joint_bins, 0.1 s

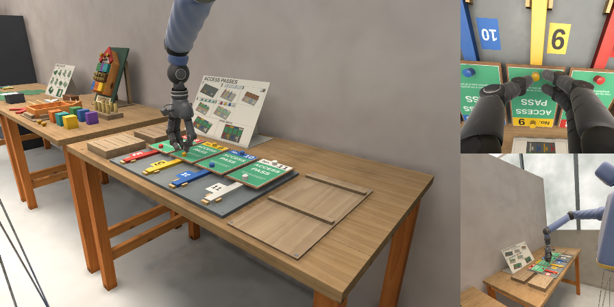R joints 92 31 -112 102 -69 -3 65, 735 -137 61, 0 0 -100, -8 100 0, 15, tips 0 -19 177, 15 17 178, -15 19 177. Torso joints 796. Base. Camera 111 -1090 444, 63 70 -35, 74 -67 -1

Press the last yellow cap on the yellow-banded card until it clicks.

128 126 129 127 128 128 129 26 128 128 128 128 128 128 128 128 128 128 128 128 128
